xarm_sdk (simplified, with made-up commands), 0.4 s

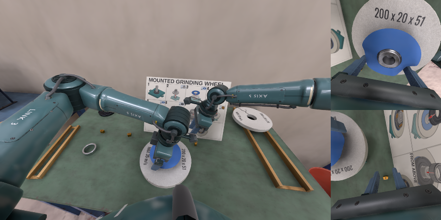R 481 -71 93, 1 30 -95, 100 -1 1, 36. L 347 68 97, 11 30 -95, -99 4 -10, 102. Base. Camera 115 10 496, 78 9 -62, 12 -99 0
right.set_servo_cartesian([481.2, -70.6, 93.3, 179.3, -17.3, 89.8])
right.set_gripper_position(277)
left.set_servo_cartesian([347.1, 67.7, 96.6, -174.0, 17.9, -90.7])
left.set_gripper_position(786)
base.move(0.0, 0.0, 0.0)

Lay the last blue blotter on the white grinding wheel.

left.set_servo_cartesian([347.0, 67.6, 96.7, -174.0, 17.9, -90.7])
left.set_gripper_position(848)
base.move(0.0, -0.1, 0.0)
